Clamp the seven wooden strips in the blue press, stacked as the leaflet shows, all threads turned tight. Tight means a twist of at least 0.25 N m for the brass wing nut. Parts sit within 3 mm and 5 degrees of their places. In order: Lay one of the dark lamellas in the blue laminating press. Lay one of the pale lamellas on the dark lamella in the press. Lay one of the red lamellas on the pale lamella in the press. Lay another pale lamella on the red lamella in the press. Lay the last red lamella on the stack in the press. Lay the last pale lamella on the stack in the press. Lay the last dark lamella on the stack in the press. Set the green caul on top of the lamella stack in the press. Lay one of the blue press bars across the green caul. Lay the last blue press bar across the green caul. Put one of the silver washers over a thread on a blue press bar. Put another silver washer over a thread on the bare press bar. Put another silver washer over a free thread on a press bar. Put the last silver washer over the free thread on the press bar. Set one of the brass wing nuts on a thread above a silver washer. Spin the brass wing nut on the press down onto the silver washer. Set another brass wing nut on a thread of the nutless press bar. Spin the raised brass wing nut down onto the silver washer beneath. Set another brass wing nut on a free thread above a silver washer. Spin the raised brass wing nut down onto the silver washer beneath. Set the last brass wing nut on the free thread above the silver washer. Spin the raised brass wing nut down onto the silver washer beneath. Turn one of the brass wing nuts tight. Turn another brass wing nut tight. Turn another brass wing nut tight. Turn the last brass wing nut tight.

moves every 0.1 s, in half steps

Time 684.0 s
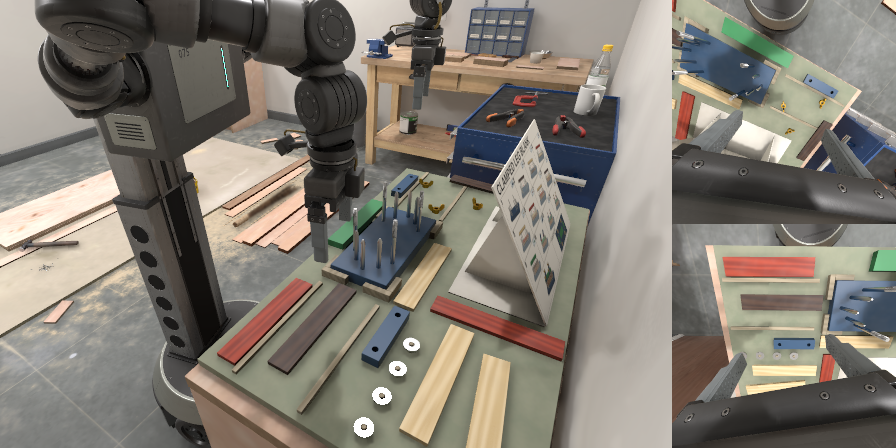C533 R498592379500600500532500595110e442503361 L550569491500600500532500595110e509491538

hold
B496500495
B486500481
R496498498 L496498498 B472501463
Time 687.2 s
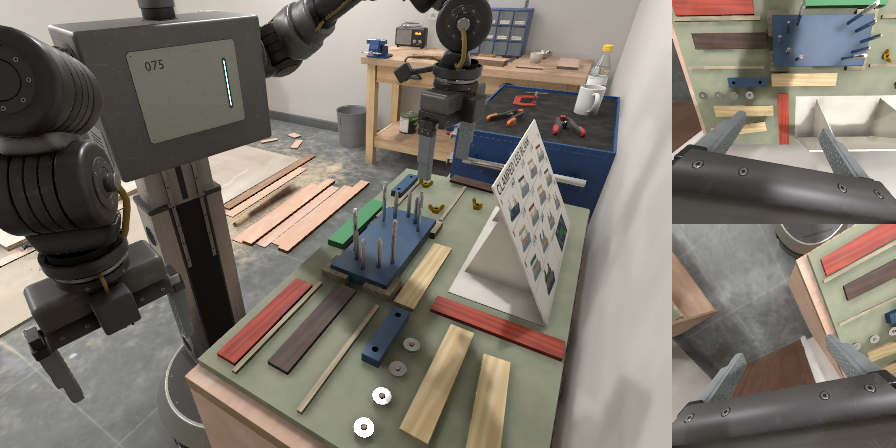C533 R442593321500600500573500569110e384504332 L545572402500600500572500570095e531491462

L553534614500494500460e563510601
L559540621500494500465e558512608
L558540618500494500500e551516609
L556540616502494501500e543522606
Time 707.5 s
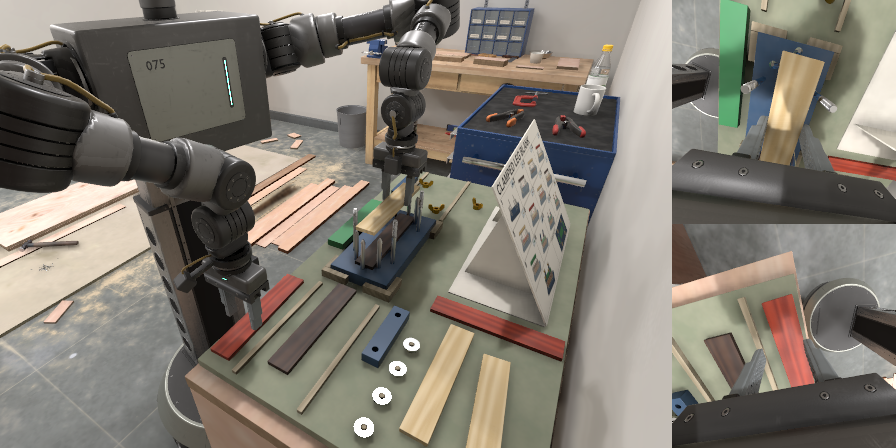C533 R455637379500600500416500555053e424532340 L534616451500600500584500446044e557521500

R494508515500494500500 L496518505500496500500
R496514520500492500500 L496524505
R501516518502492501500 L499528502
R506524517e517516511 L500544500
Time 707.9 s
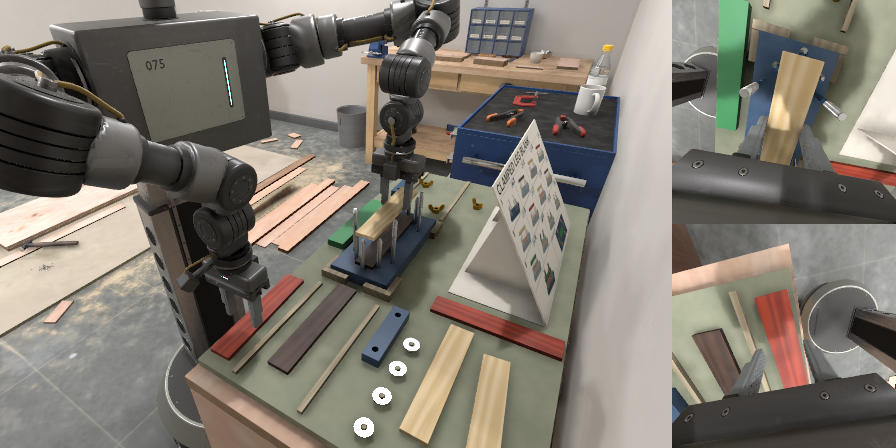C533 R454640382500600500414500551053e426534342 L533620451500600500585500448044e557524500

R508528516500498500500 L500562500
R507530514 L500574500
R504526506 L500572500
R500516500 L500550500
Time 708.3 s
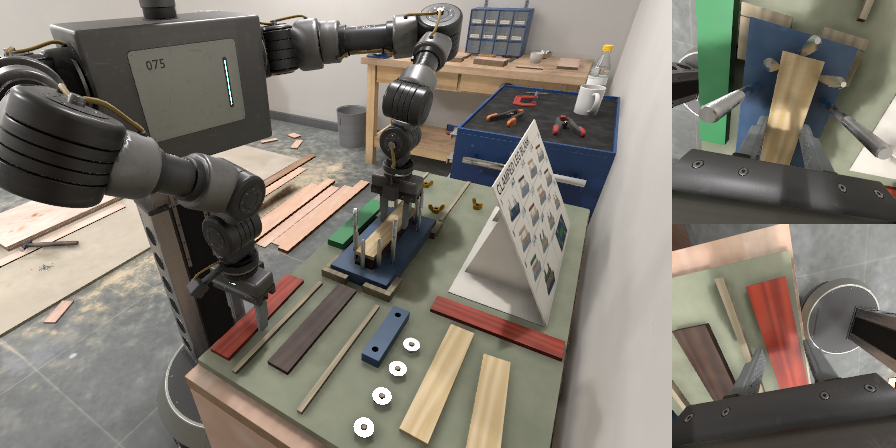C533 R455645385500600500413500550053e429539344 L533634451500600501585500448044e558534497

R498508499 L498524499
R498504499
hold
L499502502
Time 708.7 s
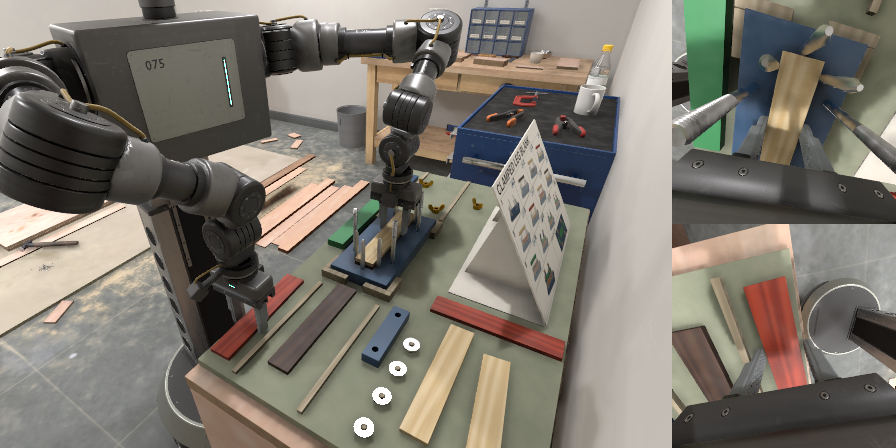C533 R455647385500600500413500550053e429540344 L533637451500600500585500448044e558536496

R502498501500500500460
R500498500500500500460
R500498500500500500460
hold
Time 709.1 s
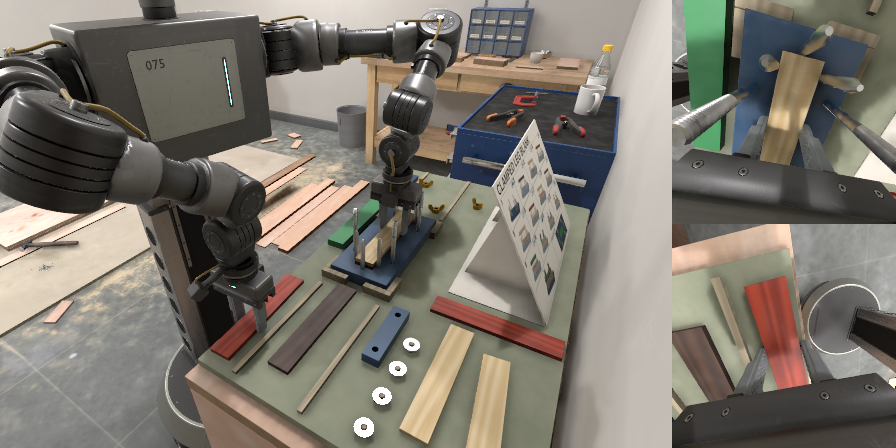C533 R455646385500600500414500550044e429540344 L533637451500600500585500448044e558536496

R500500500500500500490
R500500500500500500490
R500500500500500500490
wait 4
L500504500500500500511
hold
hold
hold
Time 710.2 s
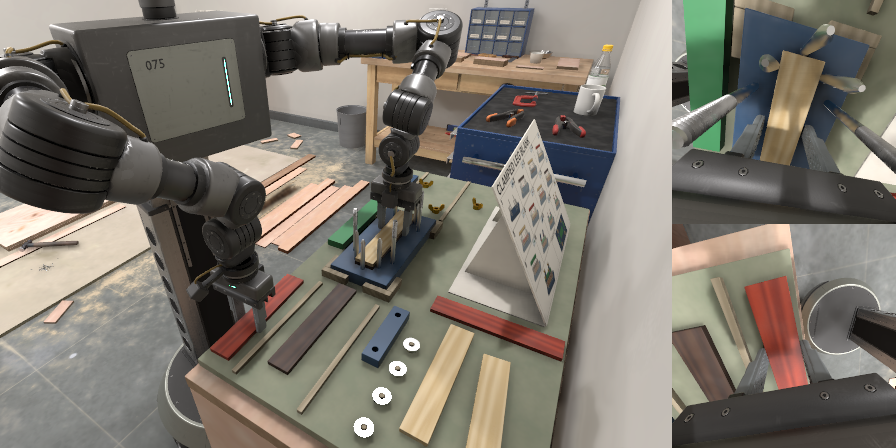C533 R455646385500600500413500550044e429540344 L533637451500600500585500448055e558536496

hold
hold
R500486500 L497482501e499484502
R500462500 L491456501e498464504
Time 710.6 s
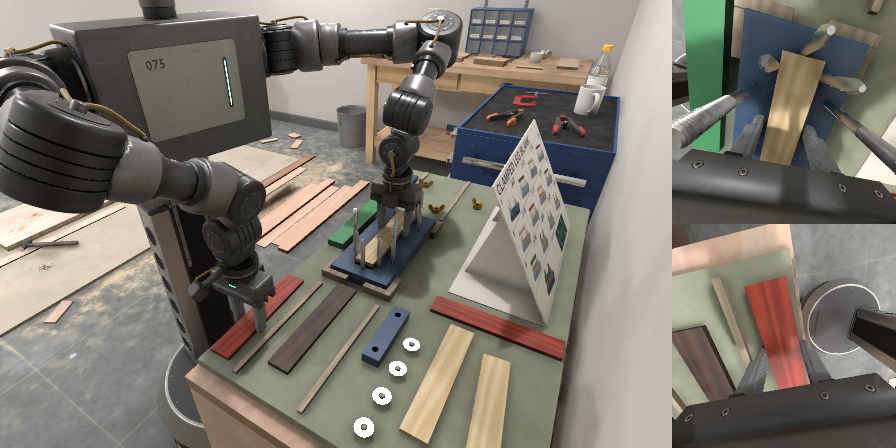C533 R455646385500600500413500550044e429539344 L533637451500600500585500448055e558535496

R492442503500508500500 L473434502e493450495
R478432512500520500500 L445426503
R461436521500534500500 L431436504
R451446525500544500500 L440452504
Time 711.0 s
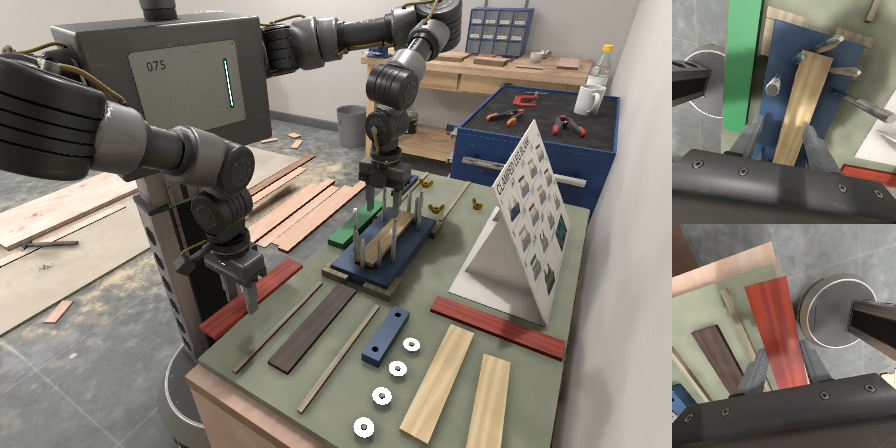C533 R452633387500600500420500561044e427530343 L524623452500600500585500448055e557526494

R451462525502544501500e492466499 L462474502
R464474520502536501500 L484488502
R479486513501522503500
R491494505
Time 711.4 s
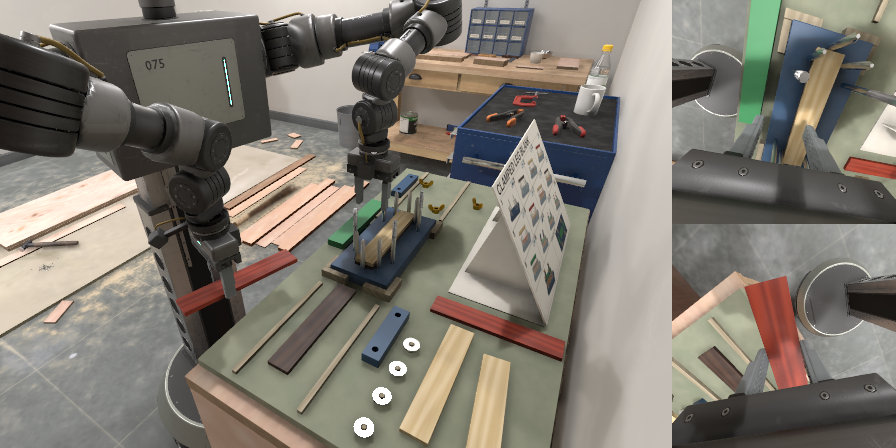C533 R444628391500600500438500579044e426524343 L519620452500600500585500448055e556523492

R497498501500502500500
hold
L498500499500498500500
hold
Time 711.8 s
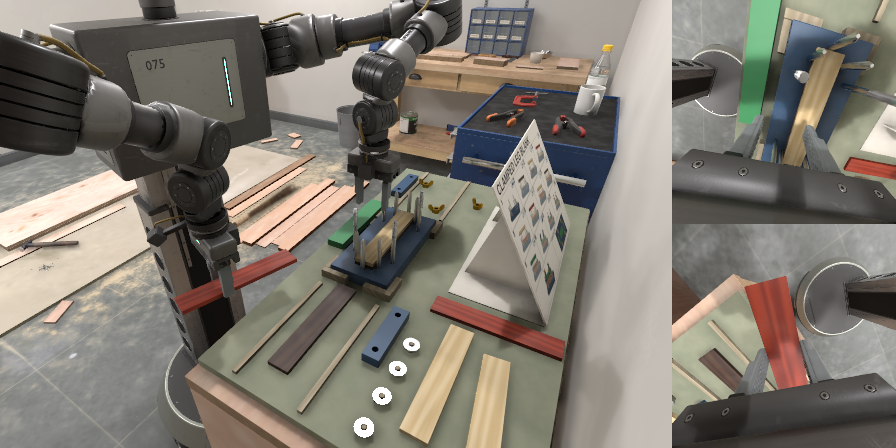C533 R443627391500600500439500579044e426524343 L519620452500600500586500448055e556523492

hold
hold
B500500502
B500500506
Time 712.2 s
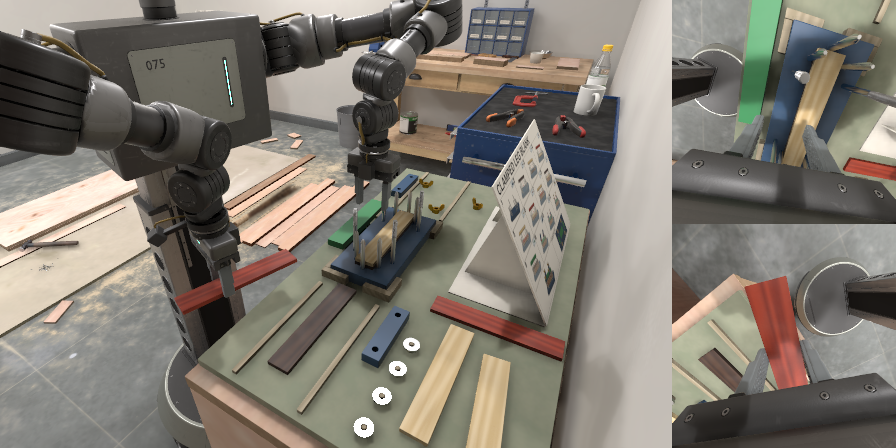C533 R444627391500600500439500579044e426524343 L519620452500600500586500449055e556523492

B500500511
B500500514
B500500515
B500500515
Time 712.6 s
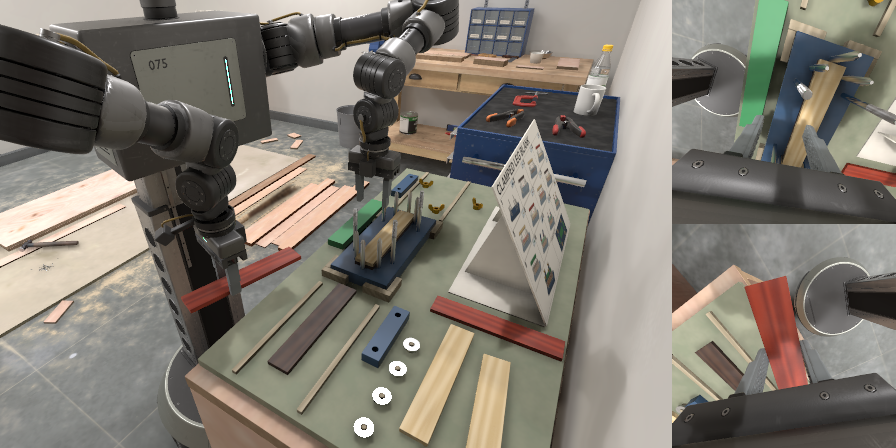C533 R447627392500600500436500577044e430524344 L520620456500600500588500452055e555523497

B500500513
B500500510
hold
B500500502
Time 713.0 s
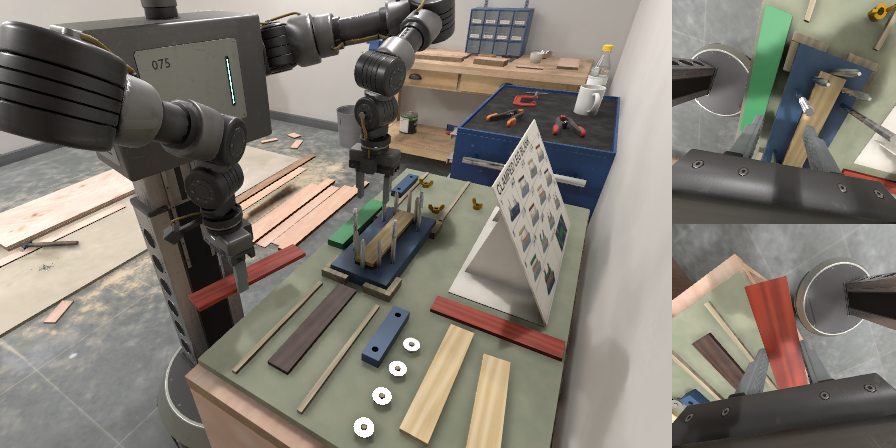C533 R449627393500600500434500575044e434524345 L521620460500600500589500454055e555523502

hold
B500500501
B500500502
B500500503
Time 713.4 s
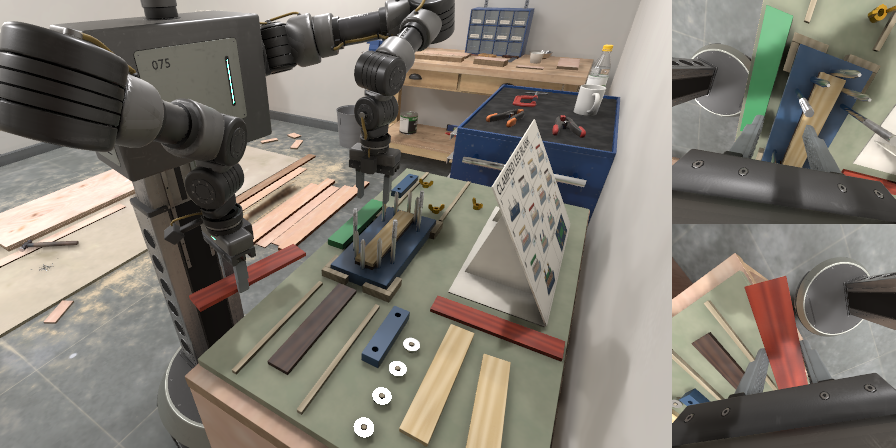C533 R449627393500600500433500575044e435524345 L521620460500600500589500455055e554523502

B500500503
L500500500 B500500504
B500500504
B500500505
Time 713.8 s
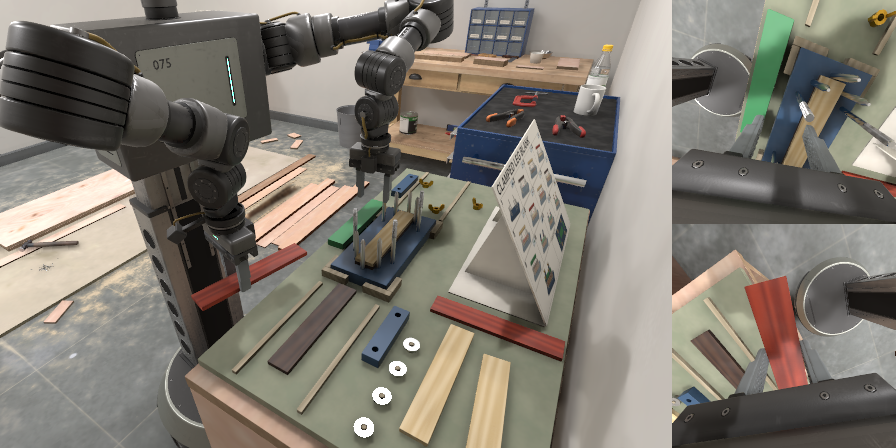C533 R450627394500600500433500574044e436524345 L521620461500600500590500456055e554523504

B500500505
B500500506
B500500506
B500500507
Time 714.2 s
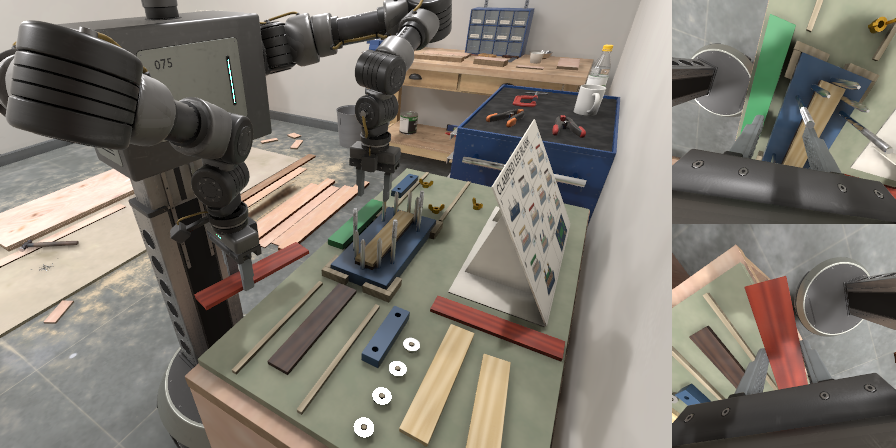C533 R452627395500600500431500573044e438524345 L521620463500600500590500457055e554523506

B500500508
B500500508
B500500508
B500500508
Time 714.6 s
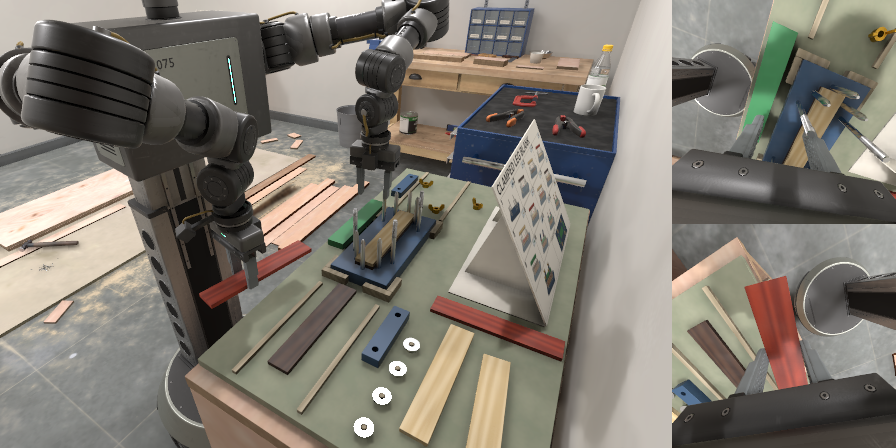C533 R453627396500600500430500571044e441524346 L521620466500600500591500459055e553523509

B500500508
B500500509
B500500510
L502500516502498501497 B500500510
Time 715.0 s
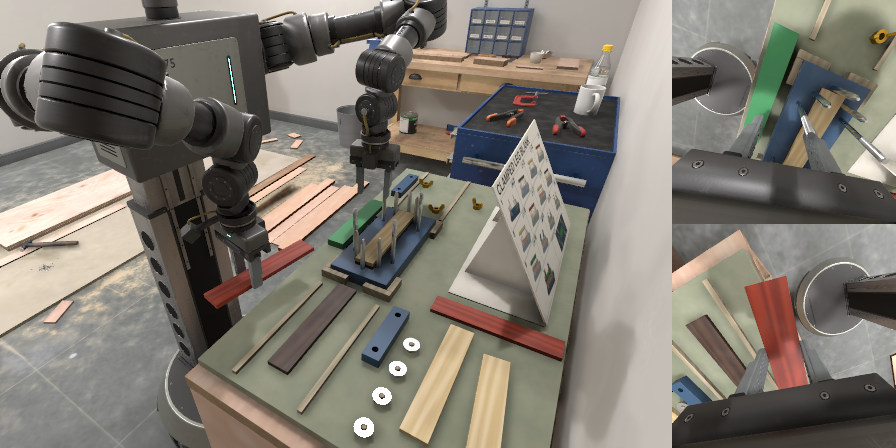C533 R455628396500600501428499570044e444524347 L521620466500600499592500460056e552523512

L502500520 B500500510
B499500511
L502500531503494499497 B499500511
B500500511
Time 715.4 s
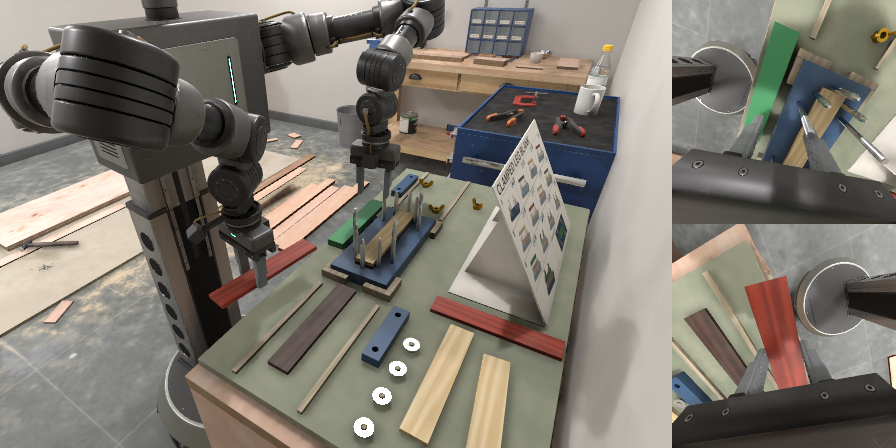C533 R457628397500600501426499568044e447524348 L521620466499600498592500460056e551523515

B500500511
B500500511
R500494515 L506502550505488498507 B500500511
R500494515 L500500515498500499510 B500500499
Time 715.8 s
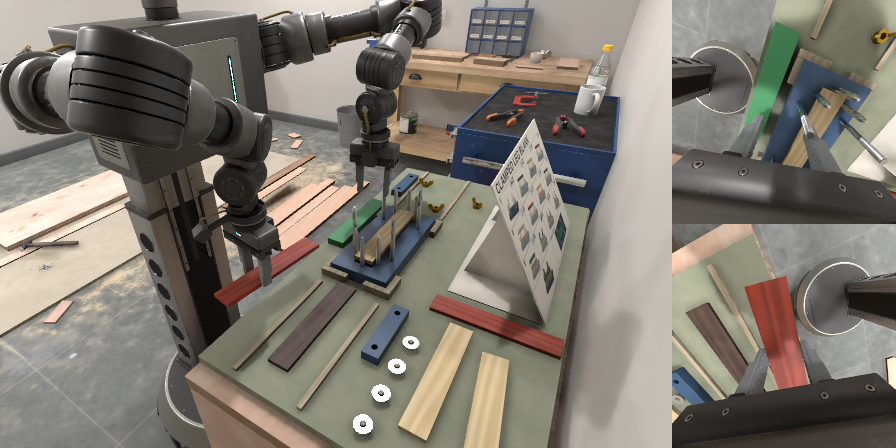C533 R459628398500600501425499566044e451524349 L521619468499600498592500461056e550523518

hold
L499498497495498502489
L499498497
hold
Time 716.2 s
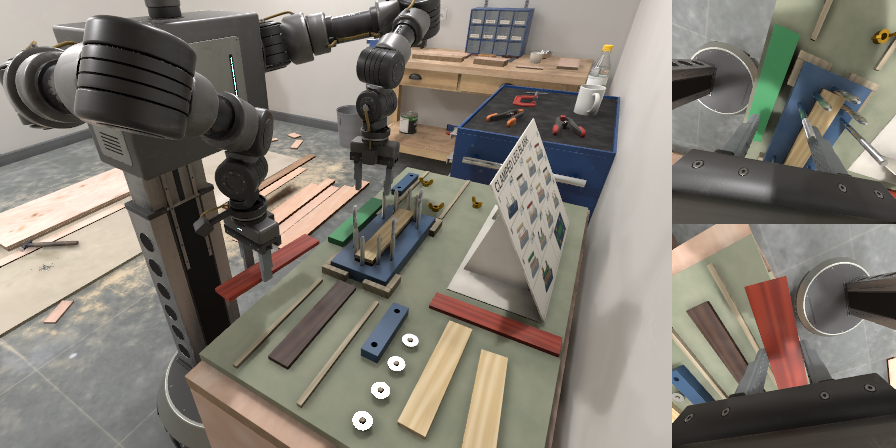C533 R459627400500600500425500566044e450524349 L521619470499600497591500459067e550523518

hold
hold
hold
hold
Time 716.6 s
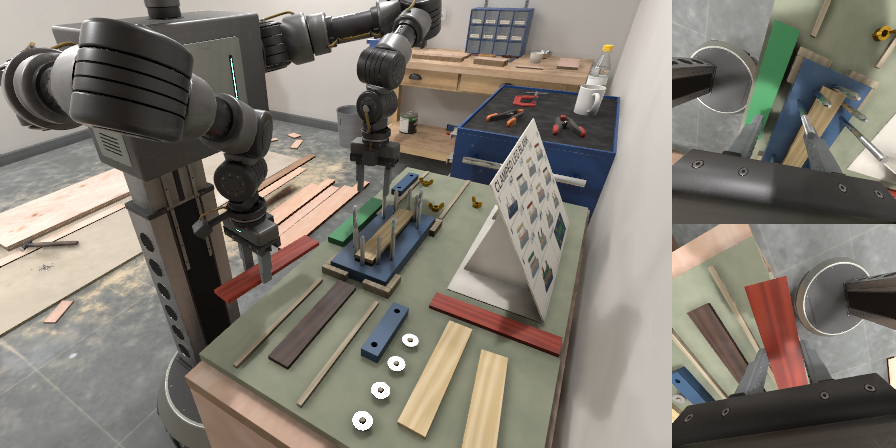C533 R459627399500600500425500566044e450524349 L521619469499600496591500459057e551523517

hold
L500500500
L500500500
hold
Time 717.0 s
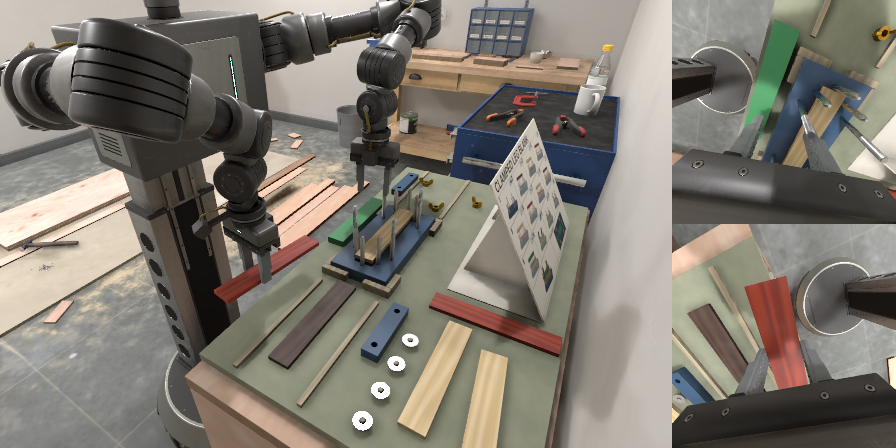C533 R459627399500600500425500566044e450524349 L521619469499600497591500459056e551523517

hold
hold
R492476482500512500500 L497480497
R485452462500526500500 L494460493503500499500
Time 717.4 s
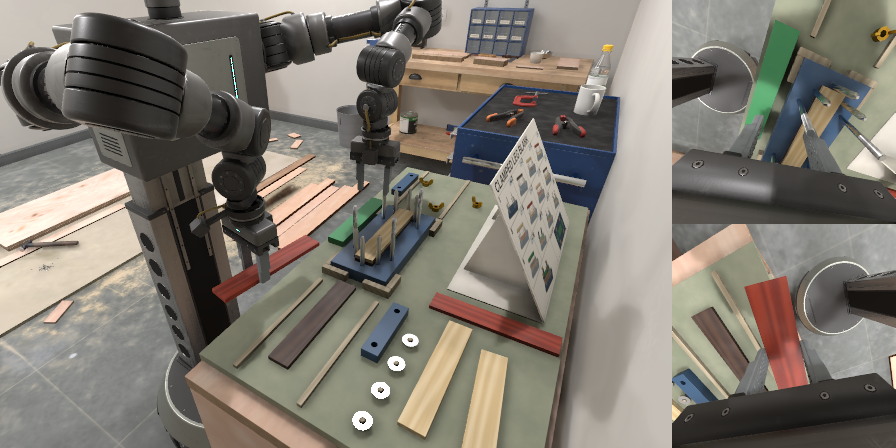C533 R458625397500600500429500570044e449523348 L521617468499600497591500459056e550523517

R479426440500540500500 L494448489505500498500
R473416429500548500500 L493448486505500498500
R473412424500550500500 L493444475
R476420432500546500500e398430463 L492444467503502499497
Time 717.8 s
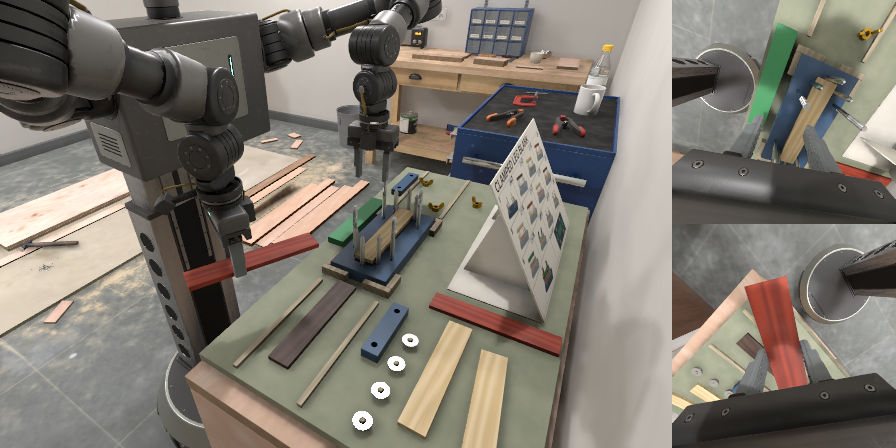C533 R453608383500600500455500589044e431509338 L520606464500600499591500459056e548514514

R482438448500534500500 L493454458
R486456464499524502500 L494468457
R493478480499512502500 L495484470
hold
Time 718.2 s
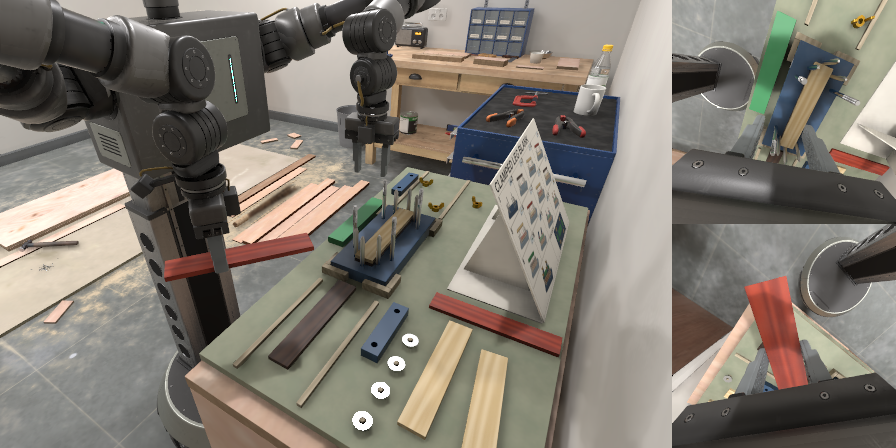C533 R451601377500600500468500595044e418501334 L518601457500600501591500459053e546508507

hold
L501500503
hold
hold
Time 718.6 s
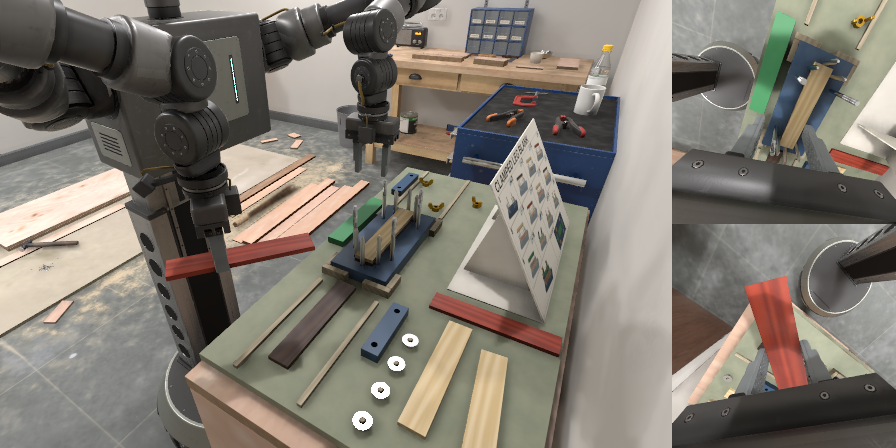C533 R451601377500600500468500595044e418501334 L519601458500600500591500459053e546508507

hold
hold
hold
hold
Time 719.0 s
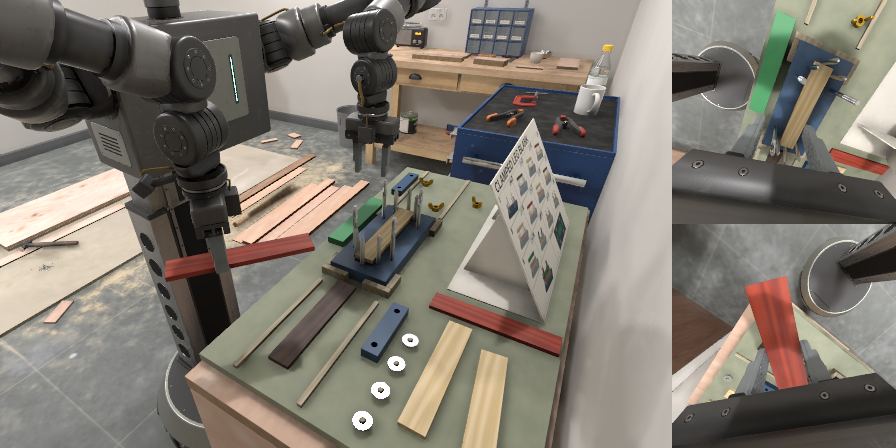C533 R451601377500600500468500595044e418501334 L519601458500600500591500459053e546508507

hold
hold
L499500502
hold
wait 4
